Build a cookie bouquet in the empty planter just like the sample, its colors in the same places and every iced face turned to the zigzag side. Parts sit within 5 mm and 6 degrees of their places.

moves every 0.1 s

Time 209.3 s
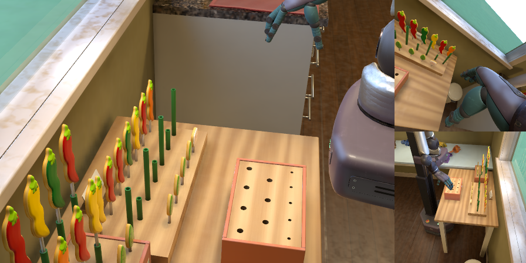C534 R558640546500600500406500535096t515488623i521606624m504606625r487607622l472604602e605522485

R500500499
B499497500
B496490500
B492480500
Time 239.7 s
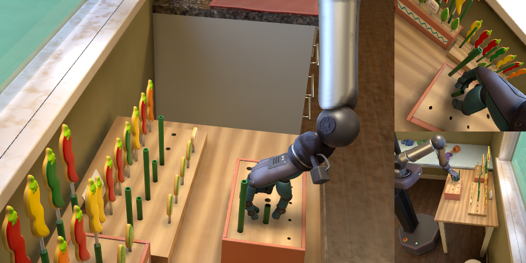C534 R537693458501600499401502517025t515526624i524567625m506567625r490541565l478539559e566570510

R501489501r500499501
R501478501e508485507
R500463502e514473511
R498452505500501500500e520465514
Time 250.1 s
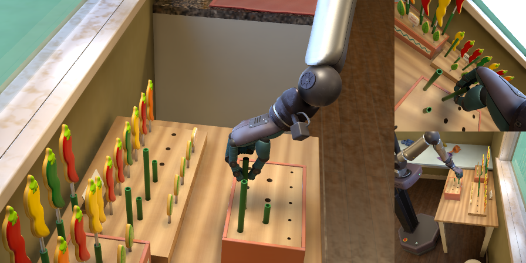C534 R527677469498600499402498517004t515536625i524557626m506553625r490541561l479539556e575557520

hold
Rt501503500i500498500
Rt500501500i500499500
Rt500499500i500501500m500501500
Rt500497500i500503500m500504500
Rt500495500i500506500m500506500
Rt500491500i500510500m500512501r500500502l500500502
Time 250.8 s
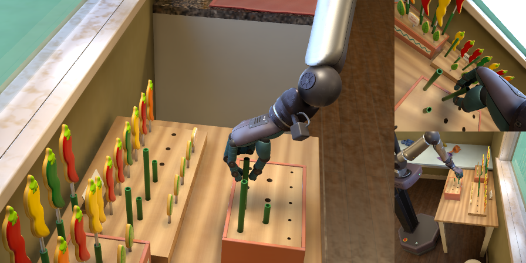C534 R527677469498600499402498517013t514531625i524561626m506558624r490541561l479539556e575557520

Rt500494500i500508500
Ri500504500
Rr500500502l500500502
Rt501500500
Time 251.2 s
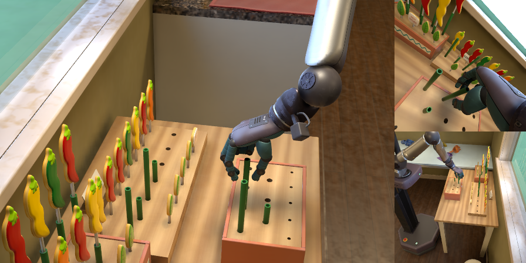C534 R527677469498600499402498517025t514527625i524567626m506566625r490541564l478539559e575557520

R501498500
R501489500r500499501e504495504
R501478500
R501464501
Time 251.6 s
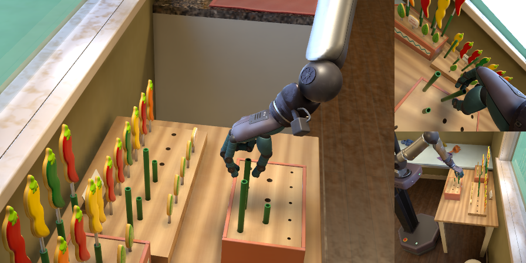C534 R527674469498600499402498517025t515527625i524567626m506566625r491540565l478539559e576556521

R501452502
R499442503500502500500
R494440507500504500500
R482453515500506500500
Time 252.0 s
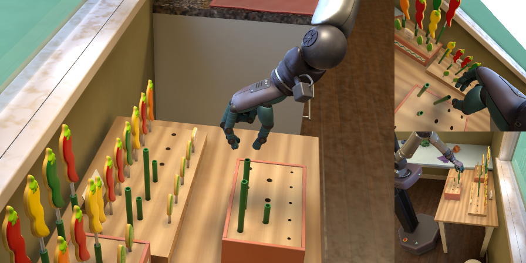C534 R526656470497600500402497520025t515527625i524567626m506566625r491540566l478539559e586545522

R470473524500506499500
R461500531500507499500
R458521534500507499500e477525513
R458535533500507500500
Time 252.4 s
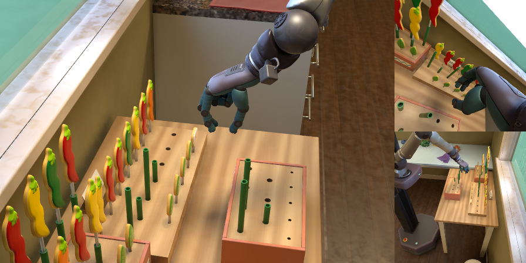C534 R514656479499600500404499527025t515527625i524567626m506566625r491540566l478539559e586545526

R459541533500507500500
R459543533500508500500
R459544533500508500500
R459544533500508500500
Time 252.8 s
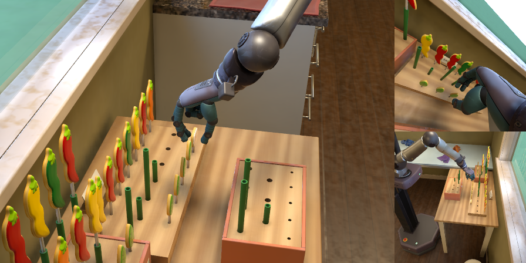C534 R500670490500600500406500535025t515527625i524567626m506566625r491540566l478539559e576557529

R459544533500507500500
R460544533500507500500
R461543532500507500500
R465538529500507500500
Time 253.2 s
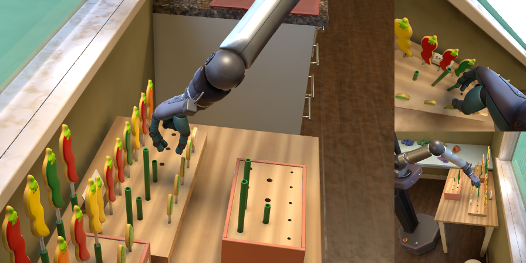C534 R488682499500600500409500542025t515527625i524567626m506566625r491540566l478539559e568572530

R470532525500506501500
R477524519
R484517513500503501500
R492509508
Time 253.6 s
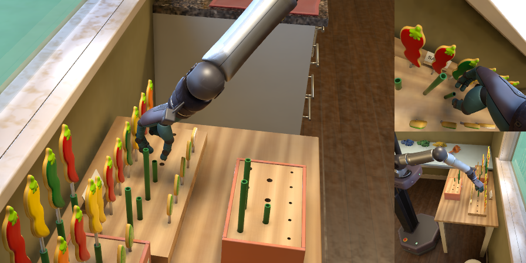C534 R479692506500600500412500547025t515527625i524567626m506566625r491540566l478539559e564582530

R497504504
hold
hold
hold
R501507501
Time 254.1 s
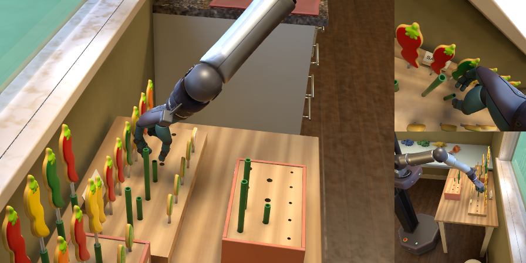C534 R478693507500600500412500547025t515527625i524567626m506566625r491540566l478539559e564584530

R501515501501500500500
R501524501
R501526500
R501522501500500500500
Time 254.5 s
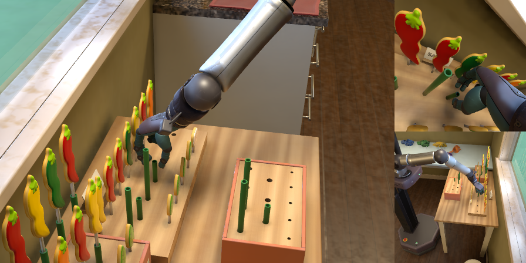C534 R478699507500600501412500547025t515527625i524567626m506566625r491540566l478539559e562589529

R502515500
hold
hold
R501500501
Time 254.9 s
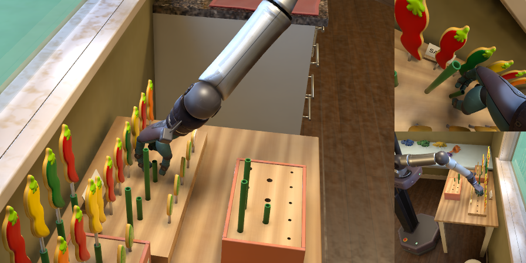C534 R479703507500600500412500547025t515527625i524567626m506566625r491540566l478539559e561591528

hold
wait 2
Rt500506500i500493500m500495500
hold
Rt500506500i500493500m500494500
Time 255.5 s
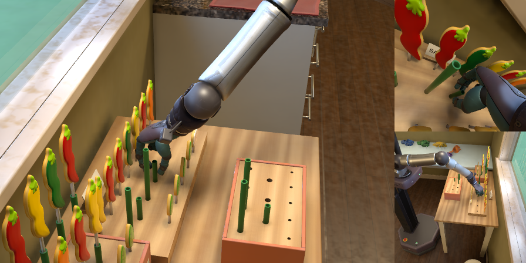C534 R478703507500600500412500547016t515531625i524562626m506563626r491540566l478539559e561592528

Rt500505500i500493500m500494500
Rt500505500i500493500m500494500
Rt500501500i499493500m500494500
Ri499497499m500494499
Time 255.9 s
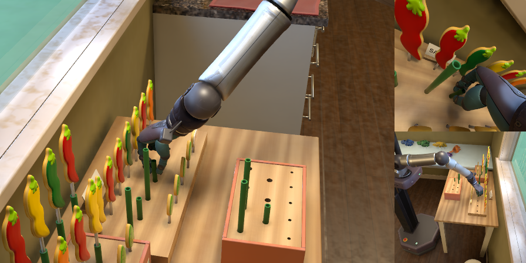C534 R479703507500600500412500547006t515534625i524555627m506556626r491540566l478539559e561591528

Rt500503499i499495498m500499499
Rt501507498i499495498m500500499r500500499l501500499
Rt501508498i500498499r500501498l501500498
R502494500r500500497
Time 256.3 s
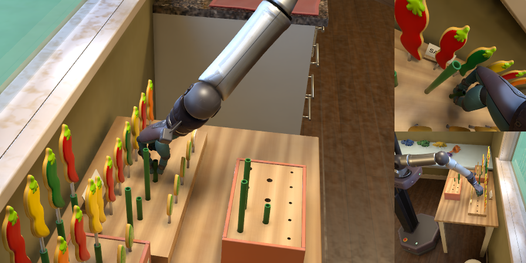C534 R478703507500600500412500547004t513533625i524551626m506554625r491540565l479539558e561591528

R502483501r499500498l500500498
R501469500
R501454500500499500500
R505443498500497500500t503507498r500501499
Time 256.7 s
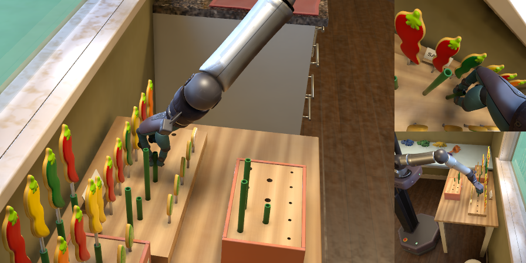C534 R479696507500600500412500547004t513534625i524551626m506554625r490540563l479539557e563586529

R510434496500495500500
R520435490500494500500
R531440482500493500500
R543455475500492500500
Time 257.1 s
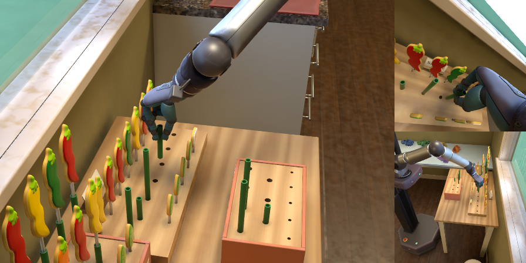C534 R483676504500600501409499542004t513534625i524551626m506554625r490541562l479539556e569570532

R553473469500492499500
R560489466500492499500e518470496
R564498463499492499500
R565502463499492500500
